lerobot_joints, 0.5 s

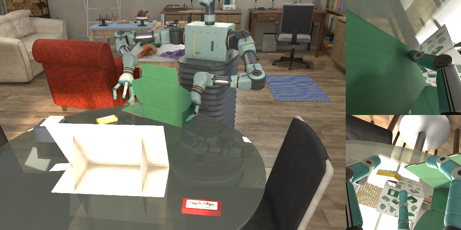R joints 83 75 -104 123 59 -55 -16, 499 -357 50, 61 11 -78, -14 99 3, 84, tips 0 -50 146, 43 25 146, -43 25 147. L joints 66 31 -85 112 52 -90 10, 580 76 31, 69 -14 -71, 20 98 0, 5, tips 0 17 146, 6 -4 146, -6 -4 146. Torso joints 266. Base. Camera 2006 712 762, -82 -40 -41, -44 90 -2
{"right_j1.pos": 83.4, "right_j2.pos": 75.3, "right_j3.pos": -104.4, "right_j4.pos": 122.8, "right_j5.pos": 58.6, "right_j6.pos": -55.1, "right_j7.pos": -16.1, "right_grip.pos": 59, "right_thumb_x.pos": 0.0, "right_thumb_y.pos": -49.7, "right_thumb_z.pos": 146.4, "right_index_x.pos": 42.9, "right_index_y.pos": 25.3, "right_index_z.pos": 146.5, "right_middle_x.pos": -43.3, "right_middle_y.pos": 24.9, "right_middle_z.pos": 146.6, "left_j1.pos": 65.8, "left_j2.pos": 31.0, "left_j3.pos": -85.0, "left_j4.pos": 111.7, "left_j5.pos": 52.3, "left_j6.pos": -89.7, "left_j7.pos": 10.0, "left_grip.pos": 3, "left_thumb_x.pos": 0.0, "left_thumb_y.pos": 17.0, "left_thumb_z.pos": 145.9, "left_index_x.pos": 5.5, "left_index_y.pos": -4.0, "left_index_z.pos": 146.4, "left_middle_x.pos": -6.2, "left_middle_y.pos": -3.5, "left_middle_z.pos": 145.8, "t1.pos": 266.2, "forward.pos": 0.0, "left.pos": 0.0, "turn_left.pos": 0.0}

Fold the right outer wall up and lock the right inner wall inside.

{"right_j1.pos": 78.8, "right_j2.pos": 73.2, "right_j3.pos": -104.8, "right_j4.pos": 120.1, "right_j5.pos": 52.5, "right_j6.pos": -51.1, "right_j7.pos": -14.2, "right_grip.pos": 59, "right_thumb_x.pos": 0.0, "right_thumb_y.pos": -49.9, "right_thumb_z.pos": 146.4, "right_index_x.pos": 43.7, "right_index_y.pos": 25.4, "right_index_z.pos": 146.2, "right_middle_x.pos": -43.6, "right_middle_y.pos": 25.2, "right_middle_z.pos": 146.6, "left_j1.pos": 62.5, "left_j2.pos": 31.1, "left_j3.pos": -85.8, "left_j4.pos": 111.3, "left_j5.pos": 44.1, "left_j6.pos": -87.4, "left_j7.pos": 11.5, "left_grip.pos": 0, "left_thumb_x.pos": 0.0, "left_thumb_y.pos": 7.8, "left_thumb_z.pos": 141.5, "left_index_x.pos": -6.7, "left_index_y.pos": 4.3, "left_index_z.pos": 137.7, "left_middle_x.pos": 6.8, "left_middle_y.pos": 4.2, "left_middle_z.pos": 137.4, "t1.pos": 265.6, "forward.pos": 0.0, "left.pos": 0.1, "turn_left.pos": 0.0}
